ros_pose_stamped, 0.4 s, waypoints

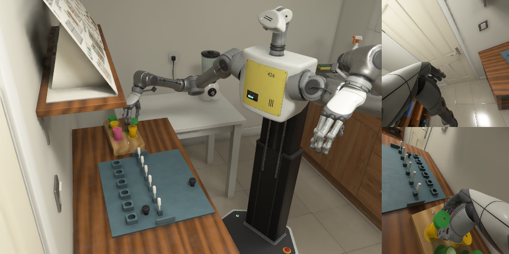R 440 -588 1024, 0 1 -100, 97 23 1, 41, tips 14 22 134, 26 80 135, 7 79 135, -11 47 60. L 509 483 1426, 0 0 -100, -100 0 0, 104, tips 9 10 133, 25 -112 135, 7 -113 135, -11 -113 131. Base. Camera 1328 793 1901, -60 -63 -49, -73 68 2
right_pose: {position: {x: 0.4400, y: -0.5879, z: 1.0243}, orientation: {x: -0.622, y: -0.783, z: -0.005, w: 0.002}}
right_gripper: {position: 0.0413}
right_thumb: {thumb_x: 0.0139, thumb_y: 0.0222, thumb_z: 0.1338}
right_index: {index_x: 0.0262, index_y: 0.0800, index_z: 0.1354}
right_middle: {middle_x: 0.0070, middle_y: 0.0795, middle_z: 0.1349}
right_ring: {ring_x: -0.0108, ring_y: 0.0469, ring_z: 0.0602}
left_pose: {position: {x: 0.5095, y: 0.4828, z: 1.4263}, orientation: {x: 0.707, y: -0.707, z: 0.000, w: 0.001}}
left_gripper: {position: 0.1037}
left_thumb: {thumb_x: 0.0088, thumb_y: 0.0099, thumb_z: 0.1331}
left_index: {index_x: 0.0249, index_y: -0.1125, index_z: 0.1348}
left_middle: {middle_x: 0.0065, middle_y: -0.1126, middle_z: 0.1353}
left_ring: {ring_x: -0.0114, ring_y: -0.1133, ring_z: 0.1313}
base: {forward: 0.0000, left: 0.0000, turn_left: 0.000}

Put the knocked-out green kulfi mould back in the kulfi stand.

right_pose: {position: {x: 0.4141, y: -0.6710, z: 1.0083}, orientation: {x: -0.649, y: -0.761, z: 0.000, w: -0.002}}
right_gripper: {position: 0.0266}
right_thumb: {thumb_x: 0.0139, thumb_y: 0.0492, thumb_z: 0.1268}
right_index: {index_x: 0.0246, index_y: 0.0651, index_z: 0.1324}
right_middle: {middle_x: 0.0068, middle_y: 0.0663, middle_z: 0.1309}
right_ring: {ring_x: -0.0107, ring_y: 0.0463, ring_z: 0.0605}
left_pose: {position: {x: 0.5096, y: 0.4825, z: 1.4264}, orientation: {x: 0.707, y: -0.707, z: 0.000, w: 0.001}}
base: {forward: -0.0001, left: 0.0000, turn_left: 0.000}
